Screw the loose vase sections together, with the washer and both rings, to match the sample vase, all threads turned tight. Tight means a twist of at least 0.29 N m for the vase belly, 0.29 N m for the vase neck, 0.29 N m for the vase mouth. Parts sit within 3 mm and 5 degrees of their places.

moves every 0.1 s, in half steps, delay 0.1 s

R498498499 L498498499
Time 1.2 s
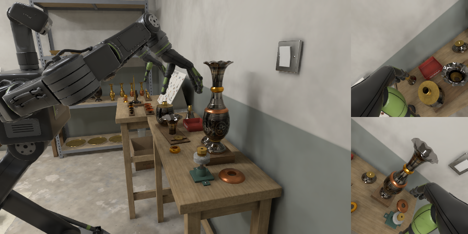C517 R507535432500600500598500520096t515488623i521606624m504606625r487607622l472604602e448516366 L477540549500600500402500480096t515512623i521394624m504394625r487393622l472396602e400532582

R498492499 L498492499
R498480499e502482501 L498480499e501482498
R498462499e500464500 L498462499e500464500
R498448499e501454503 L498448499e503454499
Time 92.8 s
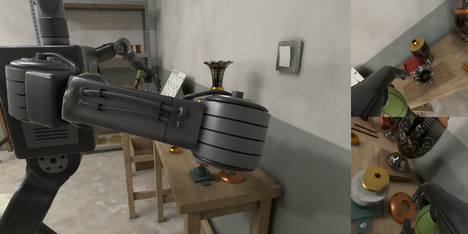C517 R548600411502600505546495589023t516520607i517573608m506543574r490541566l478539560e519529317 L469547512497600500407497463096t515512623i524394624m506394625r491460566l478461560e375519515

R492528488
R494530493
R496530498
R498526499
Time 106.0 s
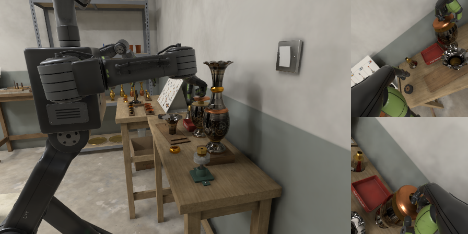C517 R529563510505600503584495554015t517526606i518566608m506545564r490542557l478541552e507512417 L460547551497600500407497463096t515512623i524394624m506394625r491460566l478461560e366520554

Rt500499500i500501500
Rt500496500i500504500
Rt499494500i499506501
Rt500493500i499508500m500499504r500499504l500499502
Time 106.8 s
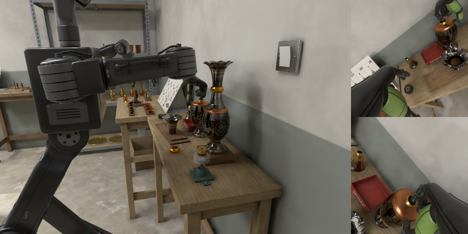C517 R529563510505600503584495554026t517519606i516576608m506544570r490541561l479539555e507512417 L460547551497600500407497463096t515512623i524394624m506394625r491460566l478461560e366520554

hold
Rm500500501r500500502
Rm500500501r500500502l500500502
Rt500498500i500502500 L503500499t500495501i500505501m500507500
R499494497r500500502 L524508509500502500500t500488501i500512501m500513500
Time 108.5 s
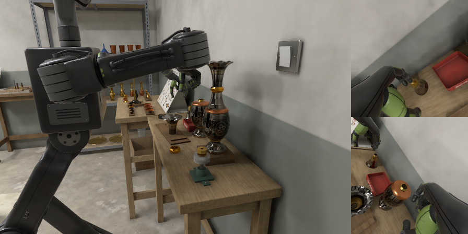C517 R517547490504600504571494570027t517518606i516576608m506544574r490540566l479539559e513502394 L511569575498600499403498475060t515490625i524415625m506415626r490460566l478461560e411519568

R458464399497476503500 L570542534502504496500
R468458397497478501500 L544542520
R476454394499480502500 L516536507
R484450396498484504500 L502520501
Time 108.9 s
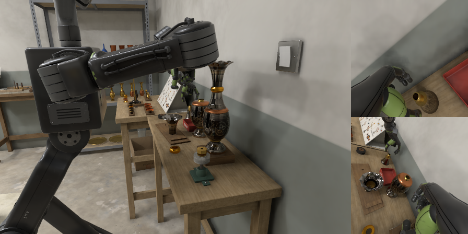C517 R509539469503600504557495582027t517518606i516576608m506544574r490540566l479539559e513500372 L526578582500600499403499478062t515492625i524415625m506414626r490460566l478461560e427522566

R490448397497486501500 L498504499
R498448398497488501500 L499498497
R505446399499490502500
R509446399499492502500
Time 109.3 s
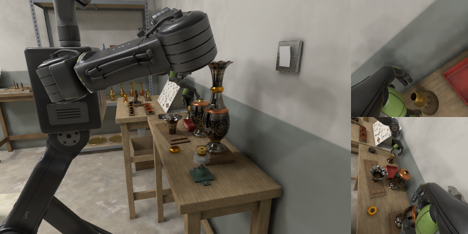C517 R506529447502600503549496587027t517518606i516576608m506544574r490540566l479539559e507499350 L526581582500600500403500478062t515492625i524415625m506414626r490460566l478461560e428523566

R510448397497494501500
R510452397497498501500
R509458394499502502500
R507472389499508502500
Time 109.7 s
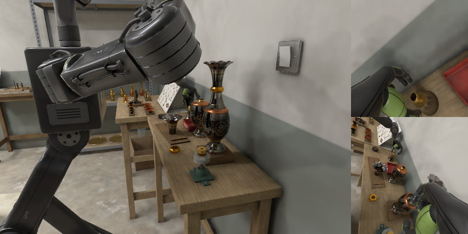C517 R508518426502600503545497589027t517518606i516576608m506544574r490540566l479539559e496501333 L527581582500600500403500478062t515492625i524415625m506414626r490460566l478461560e428523566

R506486386497516501500
R502508389497526501500
R498530394499536502500
R496548399499544502500
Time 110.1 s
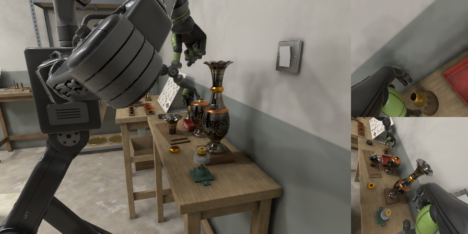C517 R509516402502600502555498583027t517518606i516576608m506544574r490540566l479539559e481507317 L526581582500600500403500477062t515492625i524415625m506414626r490460566l478461560e428523566

R494556403497548501500
R495560405497548501500
R494558407499548502500
R494558407499548502500e390528476
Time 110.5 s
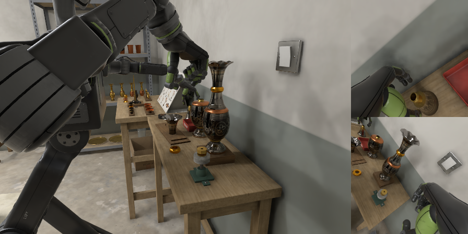C517 R509528381501600501580499560027t517518606i516576608m506544574r490540566l479539559e459515306 L526581582500600500403500477062t515492625i524415625m506414626r490460566l478461560e428523566

R492558406497548501500e394526487 Le501506498
R492560406497548501500e399520495
R495556410500546500500e404514502 Le500490500
R494550422500540500500
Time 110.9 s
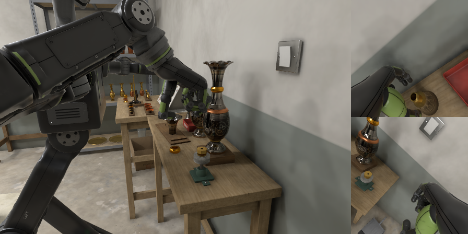C517 R507540361500600501596500527027t517518606i516576608m506544574r490540566l479539559e435520302 L526581582501600500403500477062t515492625i524415625m506414626r490460566l478461560e428524566

R496534441498530499500
R497518468498516499500
hold
R500500500
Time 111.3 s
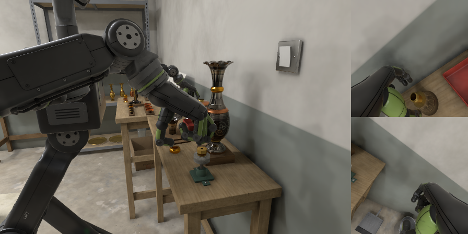C517 R506549348500600501600500505027t517518606i516576608m506544574r490540566l479539559e422521304 L526581582500600500403500477062t515492625i524415625m506414626r490460566l478461560e428523566

hold
hold
hold
hold
R497498501 L499498502
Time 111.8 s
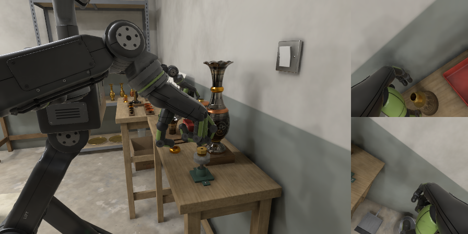C517 R507549348500600500600500505027t517518606i516576608m506544574r490540566l479539559e422521304 L526581582500600500403500477062t515492625i524415625m506414626r490460566l478461560e428523566

hold
hold
hold
L500522500
L500548500
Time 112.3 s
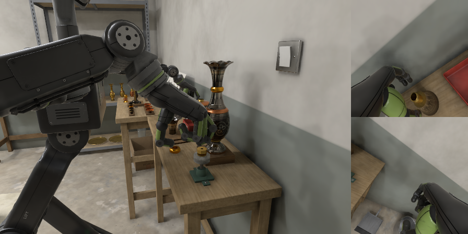C517 R506549349500600500600500505027t517518606i516576608m506544574r490540566l479539559e422521304 L526581582500600500403500477062t515492625i524415625m506414626r490460566l478461560e428523566

L499568502
L501574503502500501500
L502562501
L500540500
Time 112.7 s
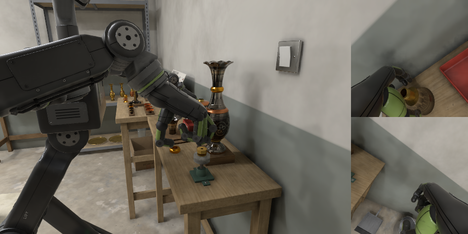C517 R506549349500600500600500505027t517518606i516576608m506544574r490540566l479539559e422521304 L527595583500600500403500478062t515492625i524415625m506414626r490460566l478461560e431528565

L498518499
hold
hold
hold
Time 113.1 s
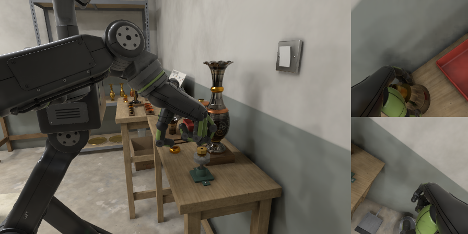C517 R506549349500600500600500505027t517518606i516576608m506544574r490540566l479539559e422521304 L527600583500600500403500478062t515492625i524415625m506414626r490460566l478461560e432530564

Lt500488500i500512500m500512500
hold
Lt500488500i500512500m500512500
Lt500501500i500499500m500500499
Lt501493498i499501499m500502498r500500498l501500499
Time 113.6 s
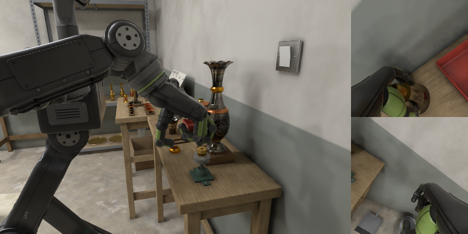C517 R506549349500600500600500505027t517518606i516576608m506544574r490540566l479539559e422521304 L527600583500600500403500478045t515485625i524425626m506424626r490460566l478461560e432530564

Lt501484497i499505499m500506497r500500497l501500497
Lt501481497i499508499m500508498
Li499508499r500500497
Lt501481496i499511498m500512497r500500497l500500498
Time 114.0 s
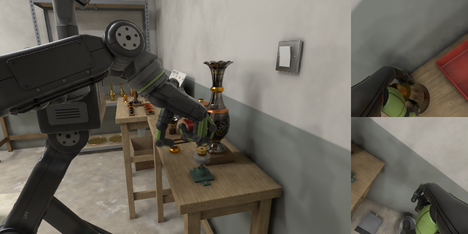C517 R506549349500600500600500505027t517518606i516576608m506544574r490540566l479539559e422521304 L527600583500600500403500478043t515482624i524424625m506423625r490460563l479461557e432530564

Li499512498l500500498
Lt501481496r500500497l501499498
Lm500512498r500500497l501499498
hold
L498494499t500480496r500499498l500500498
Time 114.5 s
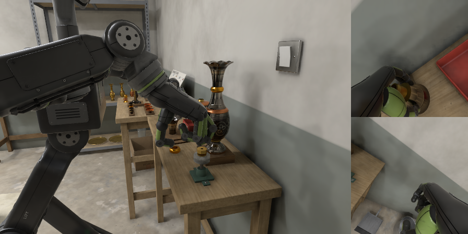C517 R506549349500600500600500505027t517518606i516576608m506544574r490540566l479539559e422521304 L527600583500600500403500478042t515482624i524425625m506424625r491460560l479460554e432530564

L498486499
L500470496
L502452486i499509499r499499499l500499499
L502436466500498500500
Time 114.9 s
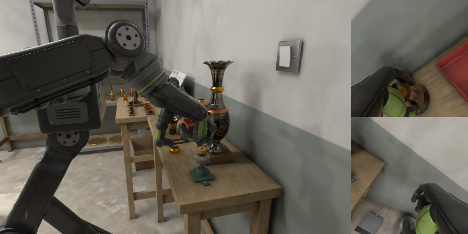C517 R506549349500600500600500505027t517518606i516576608m506544574r490540566l479539559e422521304 L527597582500600501403500477042t515482624i524426625m506424626r491459558l479460552e431529565

L505426441500496500500
L506422424500494500500t502480496r500499499l500499499e496468505
L508422416497492501500
L508424416497492501500
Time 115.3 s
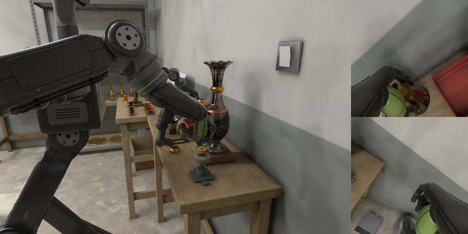C517 R506549349500600500600500505027t517518606i516576608m506544574r490540566l479539559e422521304 L528583571500600501403500475042t514482624i524427626m506424626r490459557l479459552e429523566

L509426414500494500500
L509426414500494500500
L509424414499494502500
L508424416499492502500
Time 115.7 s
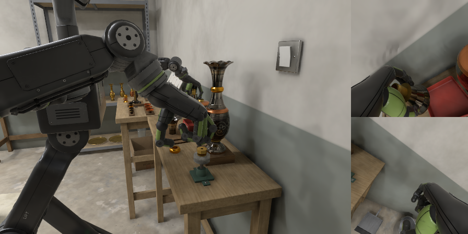C517 R506549349500600500600500505027t517518606i516576608m506544574r490540566l479539559e422521304 L530567553500600500405501469041t515482624i524427626m506425626r490458556l478458551e432519565

L508424416500492500500
L507430417500494500500e549468480
L507436422499494502500e547466480
L505456441e540474481
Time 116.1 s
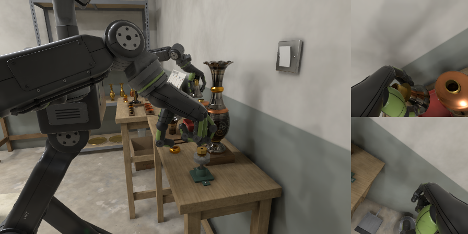C517 R506549348500600500600500505027t517518606i516576608m506544574r490540566l479539559e423521304 L532551535500600500407500464041t515482624i524427626m506425626r490458556l478458551e441514562

L503486464500498500500
L500506485
hold
L497500501498500499500
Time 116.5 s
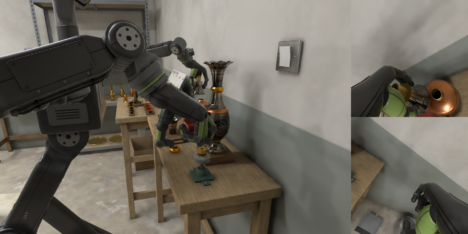C517 R507549348500600500600500505027t517518606i516576608m506544574r490540566l479539559e423521304 L533547526500600500408500462041t515482624i524427626m506425626r490458556l478458551e446511560

hold
hold
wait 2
L497498503
hold
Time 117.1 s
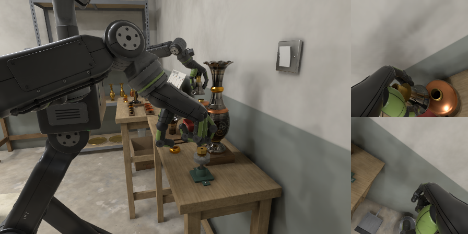C517 R506549348500600500600500505027t517518606i516576608m506544574r490540566l479539559e422521304 L533547526500600499408500462041t515482624i524427626m506425626r490458556l478458551e446511560

hold
hold
L503500479
L508500458
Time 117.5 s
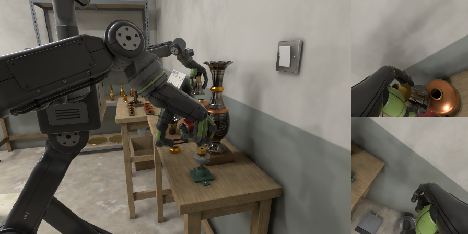C517 R506549348500600500600500505027t517518606i516576608m506544574r490540566l479539559e422521304 L532547526500600499408500462041t515482624i524427626m506425626r490458556l478458551e446511560

L510500445
L509502447
L505510465
L501516487
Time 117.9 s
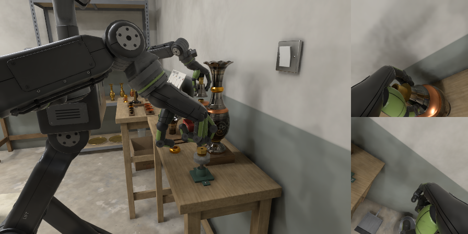C517 R507549348500600500600500505027t517518606i516576608m506544574r490540566l479539559e422521304 L535548515500600500408500462041t515482624i524427626m506425626r490458556l478458551e453511556

L498512499
hold
hold
hold
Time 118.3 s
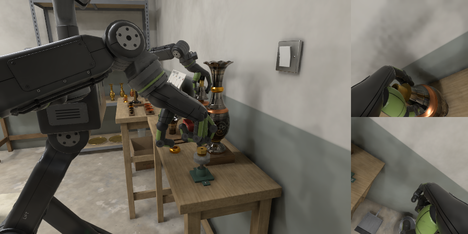C517 R507549348500600500600500505027t517518606i516576608m506544574r490540566l479539559e422521304 L535551514500600499408500462041t515482624i524427626m506425626r490458556l478458551e454512555

hold
L496498500
hold
L497504501
L497508501
L497508501
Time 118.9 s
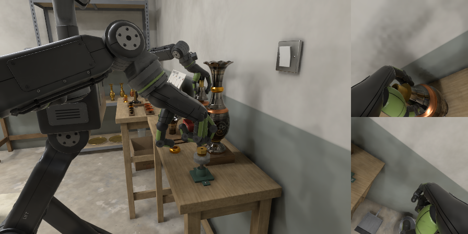C517 R506549348500600500600500505027t517518606i516576608m506544574r490540566l479539559e422521304 L535552514500600500408500462040t515482624i524427626m506425626r490458556l478458551e454512556

L497506501
L497504501t502479495i498511497m500513496r499499499
L497498501
hold
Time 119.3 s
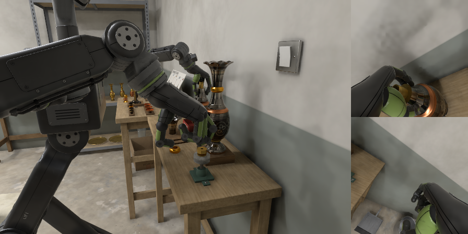C517 R506549348500600500600500505027t517518606i516576608m506544574r490540566l479539559e422521304 L535552514501600500408500462039t515481624i524428625m506425626r490458556l478458551e454513556

hold
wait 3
L497500503
L497508503t502478495m500513496
L497514503500508500500
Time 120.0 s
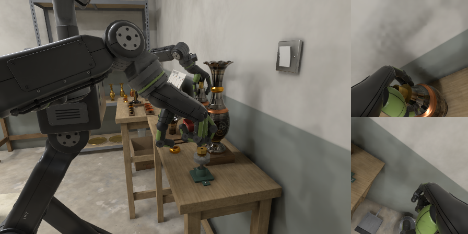C517 R507549348500600500600500505027t517518606i516576608m506544574r490540566l479539559e422521304 L535552514500600500408500462039t515481624i524429625m506426625r489457556l478458551e454513556

L497516503499542502500
L497518503499576502500
L497518503499592502500
L497518503500596500500
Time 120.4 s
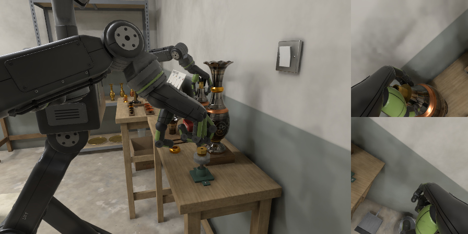C517 R506549348500600500600500505027t517518606i516576608m506544574r490540566l479539559e422521304 L535553514500600500400500498039t516481624i524429625m506426625r489457556l478458551e450515558

L498520504500596500500
L500520504499594502500
L503520503499594502500
L503520503500596500500t499477495
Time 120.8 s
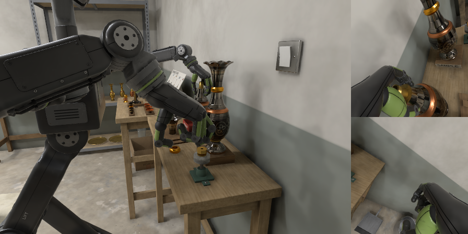C517 R506549348500600500600500505027t517518606i516576608m506544574r490540566l479539559e422521304 L534553514500600500422500563039t517481624i524429625m506426625r489457556l478458551e448518559

L503520503498596499500t500476495
L503520503497588501500
L504518502499554502500
L504518502500520500500
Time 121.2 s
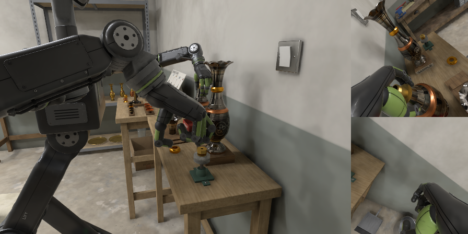C517 R506549348500600500600500505027t517518606i516576608m506544574r490540566l479539559e422521304 L534553514500600500475500597039t518482624i524429625m506427625r489457556l478458551e459521552

hold
hold
hold
L504504502t499479495m500511497
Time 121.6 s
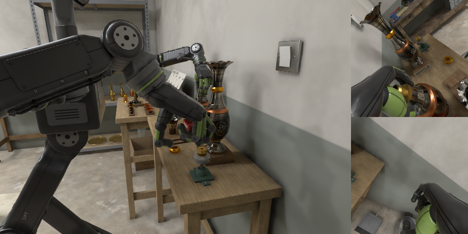C517 R506549348500600500600500505027t517518606i516576608m506544574r490540566l479539559e422521304 L534553514500600500478500598039t518482624i524429625m506427625r489457556l478458551e461521550

L505506502t499490499i500504500m500505499
L506502501t500501500i500499500m500499500
L504498502500494500500t500503500i500497500m500497500
L501498503500458500500t500505500i500496500m500495500
